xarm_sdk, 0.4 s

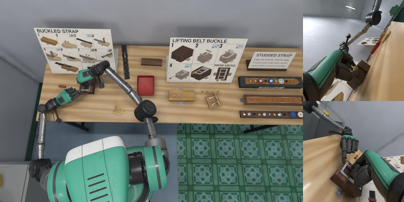R 601 136 65, -1 25 -97, -3 97 25, 0, tips 21 44 80, 17 50 125, 6 43 74, -10 40 66, -22 39 60. L 560 167 50, 50 -72 -49, 11 62 -78, 4, tips 15 -33 124, 16 -61 126, 7 -44 67, -10 -42 59, -22 -40 54. Base. Camera 121 -187 1149, 28 -5 -96, -17 -99 1
right.set_servo_cartesian([600.9, 136.1, 64.7, 165.3, 0.0, -178.3])
right.set_gripper_position(0)
right.move_thumb(20.7, 44.2, 80.1)
right.move_index(16.8, 50.4, 125.2)
right.move_middle(6.1, 43.4, 74.4)
right.move_ring(-9.5, 40.4, 66.4)
right.move_little(-22.2, 38.8, 59.8)
left.set_servo_cartesian([559.5, 167.3, 49.7, -122.3, 22.7, -159.0])
left.set_gripper_position(38)
left.move_thumb(15.4, -33.3, 124.2)
left.move_index(15.5, -61.2, 125.8)
left.move_middle(6.5, -44.1, 66.7)
left.move_ring(-9.6, -41.9, 59.3)
left.move_little(-21.6, -40.4, 53.8)
base.move(0.0, 0.0, 0.0)

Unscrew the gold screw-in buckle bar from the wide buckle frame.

right.set_servo_cartesian([602.2, 135.6, 62.9, 165.4, -0.1, -178.4])
right.move_thumb(20.7, 44.3, 80.0)
right.move_index(15.9, 53.5, 124.9)
right.move_middle(6.1, 43.1, 75.2)
right.move_ring(-9.5, 40.4, 66.3)
right.move_little(-21.7, 38.1, 60.2)
left.set_servo_cartesian([560.3, 167.4, 48.5, -122.5, 22.5, -159.1])
left.set_gripper_position(61)
left.move_thumb(15.7, -31.1, 124.3)
left.move_index(15.4, -63.4, 125.9)
left.move_middle(6.5, -43.9, 66.4)
left.move_ring(-9.6, -41.8, 58.8)
left.move_little(-21.6, -40.1, 53.3)
base.move(-0.1, 0.0, 0.0)
